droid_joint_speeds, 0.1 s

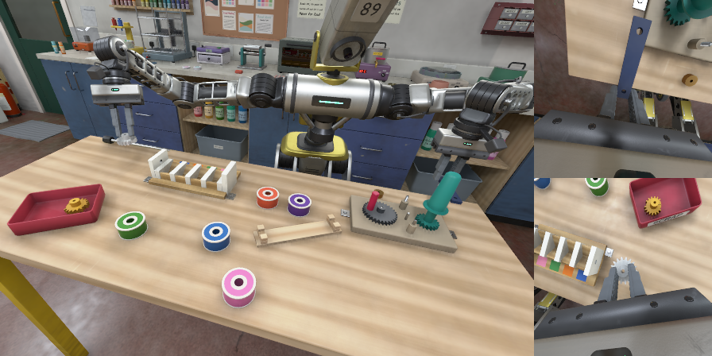R joints 140 105 -103 92 -87 105 -31, 321 -564 124, 40 17 -90, 39 -92 0, 18. L joints -36 102 54 132 108 -96 -137, 299 301 77, 0 0 -100, -14 -99 0, 21. Torso joints 241. Base. Camera 890 -120 411, -83 -7 -56, -12 99 5

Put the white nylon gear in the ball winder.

[0.43, 0.10, -0.40, 0.66, 0.22, -0.03, 0.41, 1.00, 0.00, 0.00, 0.00, 0.00, 0.00, 0.00, 0.00, 1.00, 0.000, 0.000, 0.000, 0.00]
